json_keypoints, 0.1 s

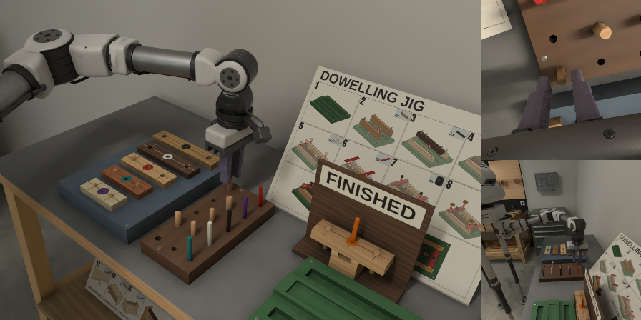R 704 -262 40, 0 0 -100, -99 11 0, 23. Base. Camera 44 -669 571, 73 43 -54, 53 -84 5
{"arm": {"points": [704.1, -262.5, 159.8, 725.0, -264.6, 39.7, 682.2, -259.7, 39.9]}, "base": [0.0, 0.0, 0.000]}

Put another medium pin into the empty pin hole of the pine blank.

{"arm": {"points": [703.5, -262.5, 154.2, 724.4, -264.6, 34.1, 681.7, -259.7, 34.2]}, "base": [0.0, 0.1, 0.000]}
